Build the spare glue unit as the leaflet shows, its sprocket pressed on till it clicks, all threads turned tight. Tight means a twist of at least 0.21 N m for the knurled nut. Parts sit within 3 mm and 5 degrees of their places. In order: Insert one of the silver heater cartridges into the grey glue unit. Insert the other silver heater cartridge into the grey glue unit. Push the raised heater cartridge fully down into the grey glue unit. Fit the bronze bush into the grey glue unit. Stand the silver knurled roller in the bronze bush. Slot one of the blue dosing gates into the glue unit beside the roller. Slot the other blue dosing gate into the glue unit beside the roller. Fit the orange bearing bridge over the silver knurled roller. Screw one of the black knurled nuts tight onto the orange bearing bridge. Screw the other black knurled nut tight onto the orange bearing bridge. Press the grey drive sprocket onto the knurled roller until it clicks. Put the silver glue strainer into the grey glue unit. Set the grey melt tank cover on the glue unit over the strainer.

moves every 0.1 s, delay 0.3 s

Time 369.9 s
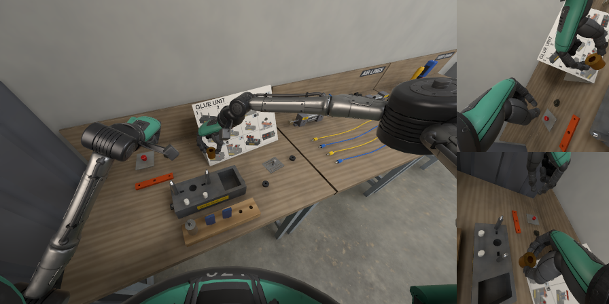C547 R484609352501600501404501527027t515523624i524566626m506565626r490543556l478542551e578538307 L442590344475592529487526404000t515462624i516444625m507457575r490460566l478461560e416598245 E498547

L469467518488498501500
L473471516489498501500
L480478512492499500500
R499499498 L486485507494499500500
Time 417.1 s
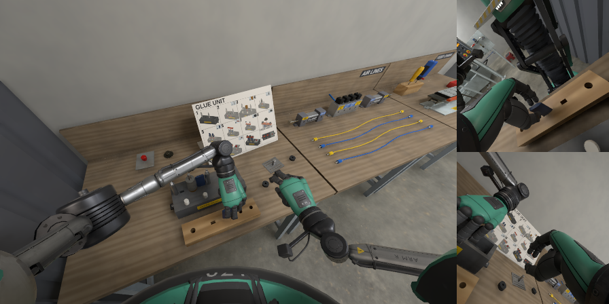C547 R540618323485571569466431564019t515530624i524564625m506564625r490540566l478539559e626559250 L502640311503600495465506593017t515470624i524438626m507438625r490460566l479461560e436583283 E498547

Lt500496500i500506500m500505500
Lt500496500i500506500m500505500
Lt500499499i500502499m500501499
Lt500493498i499504498m499502498r500500499l500500499
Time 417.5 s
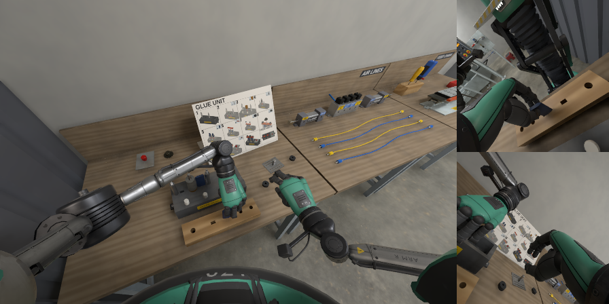C547 R540618323485571569466431564019t515530624i524564625m506564625r490540566l478539559e626559250 L502640311503600495465506593006t515465624i524444626m507443625r490460566l479461560e436583283 E498547

Lt501487496i498505497m499504497r500500497l501500497
Lt502484495i498507497m499506497
Lr500500497
Li498508497m500507497r500500497l501500497
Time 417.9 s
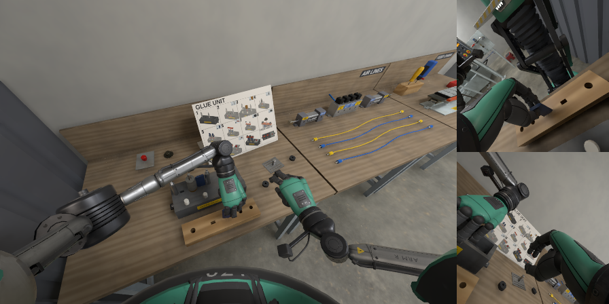C547 R540618323485571569466431564019t515530624i524564625m506564625r490540566l478539559e626559250 L502640311502600495464506593005t515465624i524446626m506445625r490460566l478461559e436583283 E498547

hold
Lr500500497
Lm499507497r500499497l500500498
L500498500
L500492500
